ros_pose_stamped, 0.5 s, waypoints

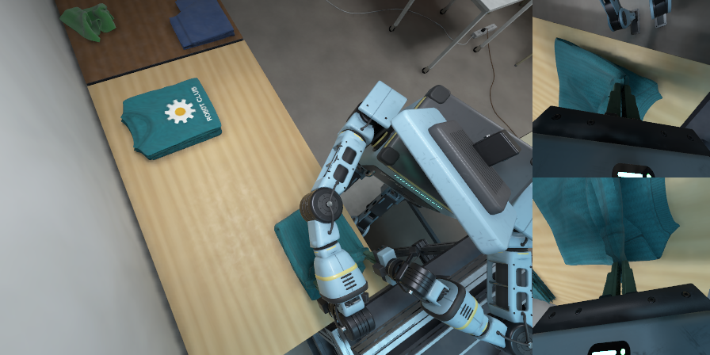R 540 -41 98, -19 -36 -92, 39 83 -40, 5. L 346 53 97, -17 -36 -92, 39 83 -39, 4. Base. Camera 665 -307 1005, -33 -11 -94, -60 79 12
right_pose: {position: {x: 0.5401, y: -0.0405, z: 0.0983}, orientation: {x: -0.217, y: -0.954, z: 0.198, w: 0.052}}
right_gripper: {position: 0.0050}
left_pose: {position: {x: 0.3458, y: 0.0533, z: 0.0973}, orientation: {x: -0.214, y: -0.956, z: 0.196, w: 0.046}}
left_gripper: {position: 0.0044}
base: {forward: 0.0000, left: 0.0000, turn_left: 0.000}

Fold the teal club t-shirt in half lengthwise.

right_pose: {position: {x: 0.5436, y: -0.0330, z: 0.0819}, orientation: {x: -0.218, y: -0.951, z: 0.214, w: 0.052}}
right_gripper: {position: 0.0000}
left_pose: {position: {x: 0.3494, y: 0.0594, z: 0.0814}, orientation: {x: -0.213, y: -0.952, z: 0.213, w: 0.050}}
left_gripper: {position: 0.0000}
base: {forward: -0.0001, left: -0.0003, turn_left: 0.000}
